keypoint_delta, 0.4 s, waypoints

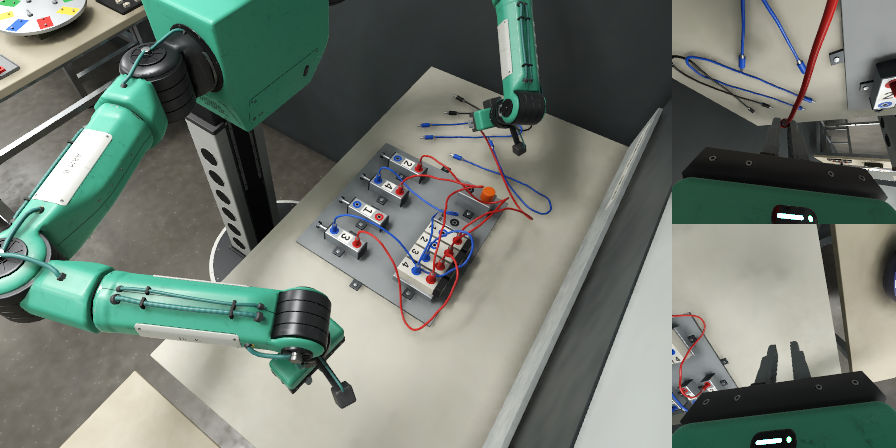R -43 742 218, 2 100 0, -69 1 -72, 20. L 369 820 896, -20 76 62, -95 0 -31, 12. Base. Camera 956, 0 82 57, 100 1 0

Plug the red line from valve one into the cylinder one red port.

R500500500501500500501500500 L433423480523539437500539433 B500500500
